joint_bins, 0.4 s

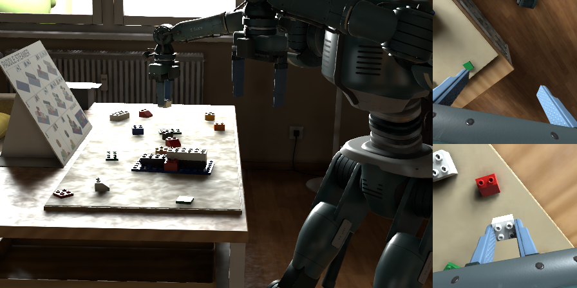R joints 83 112 -100 64 -81 77 17, 122 -761 70, -1 -1 -100, -92 -39 1, 30. L joints 101 22 -81 93 -79 102 -107, 444 56 254, 0 0 -100, 0 100 0, 110. Torso joints 380. Base. Camera 1360 1111 520, -59 -77 -25, -79 61 2

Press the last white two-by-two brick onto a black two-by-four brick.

124 137 141 203 111 130 184 0 128 128 128 128 128 128 128 255 128 128 128 128
